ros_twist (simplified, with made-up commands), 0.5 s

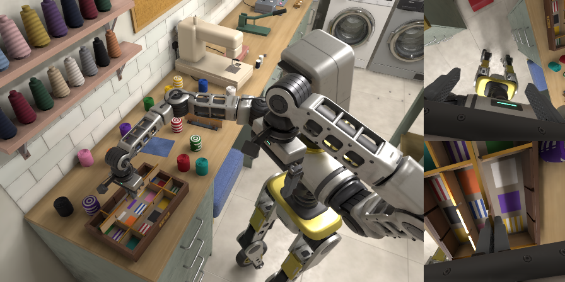R 530 -296 91, -5 -3 -100, 53 -85 0, 3. L 267 83 482, 0 0 -100, 0 -100 0, 110. Base. Camera 582 379 993, -34 -61 -71, -88 48 1

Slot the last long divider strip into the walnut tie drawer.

right_twist: {linear: {x: 0.001, y: -0.001, z: -0.023}, angular: {x: 0.00, y: 0.00, z: 0.00}}
right_gripper: {position: 0.000}
left_twist: {linear: {x: 0.000, y: 0.000, z: 0.000}, angular: {x: 0.00, y: 0.00, z: 0.00}}
left_gripper: {position: 0.110}
cmd_vel: {linear: {x: 0.000, y: 0.000}, angular: {z: 0.000}}
